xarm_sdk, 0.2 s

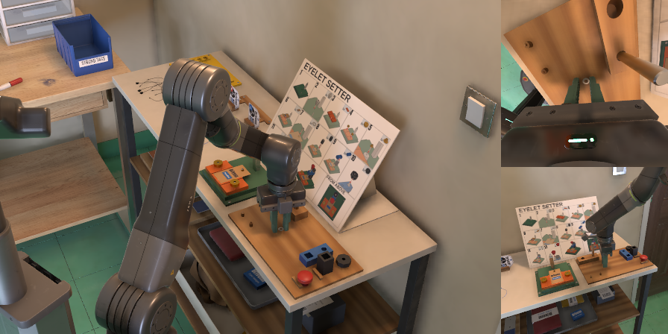R 550 12 20, 0 0 -100, 79 -62 0, 19. Base. Camera -493 -709 1136, 63 50 -59, 62 -79 0
arm.set_servo_cartesian([549.8, 12.2, 19.9, 179.9, 0.0, 51.9])
arm.set_gripper_position(145)
base.move(0.0, 0.0, 0.0)

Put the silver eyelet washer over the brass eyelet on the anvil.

arm.set_servo_cartesian([542.9, 18.7, 18.3, 180.1, 0.0, 52.0])
arm.set_gripper_position(150)
base.move(-0.1, -0.1, 0.0)
